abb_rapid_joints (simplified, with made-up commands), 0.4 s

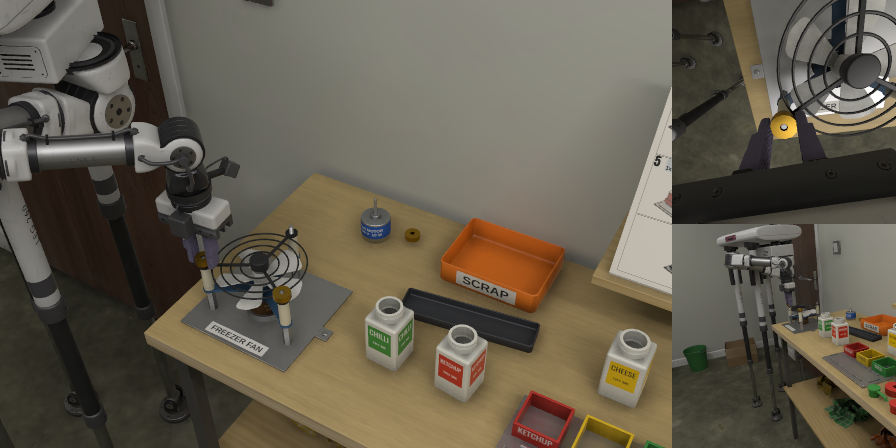R joints 114 108 -83 138 107 -82 133, 473 -209 124, 0 0 -100, 95 -31 0, 27. Torso joints 646. Base. Camera 883 -1124 998, -15 75 -64, 99 16 -5
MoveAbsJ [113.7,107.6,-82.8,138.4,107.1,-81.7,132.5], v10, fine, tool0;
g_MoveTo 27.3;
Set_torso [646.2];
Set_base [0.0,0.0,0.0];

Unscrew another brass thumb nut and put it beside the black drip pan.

MoveAbsJ [113.5,105.6,-82.1,138.4,106.3,-83.6,120.6], v20, fine, tool0;
g_MoveTo 0.0;
Set_base [-0.1,0.0,0.0];
